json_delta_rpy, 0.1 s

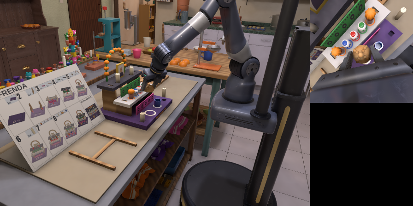R 468 240 161, 43 -25 -87, -50 -87 0, 54. Base. Camera -2 1199 595, 37 -82 -44, -90 -43 4

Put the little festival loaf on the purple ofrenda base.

{"arm": {"position": {"x": -6.4, "y": 5.4, "z": -21.4}, "rotation": {"roll": -0.4, "pitch": 0.0, "yaw": -3.5}, "grip": 0.46}}
